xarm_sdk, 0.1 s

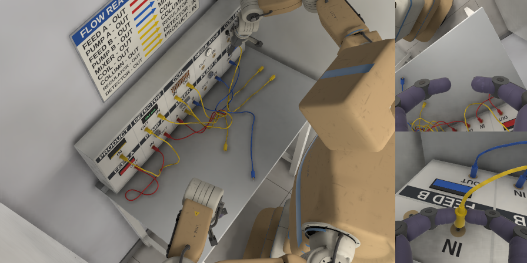R 480 -539 169, 29 -31 -90, 24 94 -25, 7, tips 0 -13 131, 0 11 131. L 334 180 231, 9 -11 -99, 77 64 0, 22, tips 0 20 130, 0 -19 131. Base. Camera 134 492 1390, 25 -44 -86, -93 -35 -9
right.set_servo_cartesian([479.9, -539.0, 168.9, -164.6, 20.5, 171.4])
right.set_gripper_position(48)
right.move_thumb(0.0, -12.7, 130.5)
right.move_index(0.0, 11.0, 130.8)
left.set_servo_cartesian([334.4, 179.5, 231.5, 179.8, 8.1, 129.9])
left.set_gripper_position(148)
left.move_thumb(0.0, 19.6, 129.7)
left.move_index(0.0, -19.0, 130.8)
base.move(0.0, 0.0, 0.0)

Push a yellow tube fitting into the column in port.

right.set_servo_cartesian([488.5, -541.6, 169.8, -164.7, 20.3, 171.4])
right.set_gripper_position(0)
right.move_thumb(0.0, -1.8, 123.6)
right.move_index(0.0, -6.0, 120.8)
left.set_servo_cartesian([334.2, 179.5, 231.4, 179.8, 8.1, 129.9])
left.set_gripper_position(149)
left.move_thumb(0.0, 20.2, 129.9)
left.move_index(0.0, -18.8, 130.7)
